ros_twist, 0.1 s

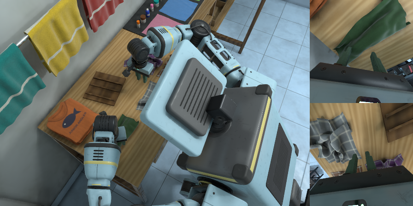R 551 -179 885, -1 -1 -100, 100 -7 -1, 24. L 518 155 857, 1 0 -100, -82 -58 0, 57. Base. Camera 217 372 1811, 21 -43 -88, -91 -41 -2

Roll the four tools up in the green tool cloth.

right_twist: {linear: {x: 0.000, y: 0.000, z: 0.000}, angular: {x: 0.00, y: 0.00, z: 0.00}}
right_gripper: {position: 0.024}
left_twist: {linear: {x: 0.014, y: -0.023, z: -0.006}, angular: {x: -0.01, y: -0.03, z: -0.71}}
left_gripper: {position: 0.063}
cmd_vel: {linear: {x: 0.000, y: 0.000}, angular: {z: 0.00}}
